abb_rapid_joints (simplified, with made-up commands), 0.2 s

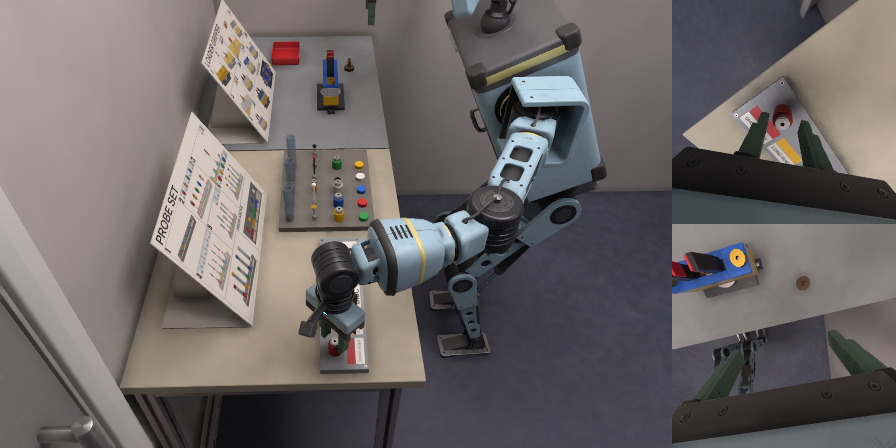R joints 23 110 20 113 115 -96 29, 380 -440 218, 0 0 -100, 0 -100 0, 110. L joints 116 67 -90 53 -90 88 -152, 510 657 42, 1 1 -100, 68 -73 0, 39. Torso joints 404. Base. Camera 516 1237 935, -1 -71 -70, -100 2 0
T_ROB_R: MoveAbsJ [23.4,109.9,19.8,113.0,114.6,-96.1,28.5], v10, fine, tool0;
T_ROB_R: g_MoveTo 110.0;
T_ROB_L: MoveAbsJ [115.9,67.4,-90.4,52.6,-89.9,88.3,-152.1], v10, fine, tool0;
T_ROB_L: g_MoveTo 38.7;
Set_torso [404.0];
Set_base [0.0,0.0,0.0];

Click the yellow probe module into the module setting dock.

T_ROB_L: MoveAbsJ [119.3,69.5,-89.3,61.2,-91.1,92.6,-148.6], v300, fine, tool0;
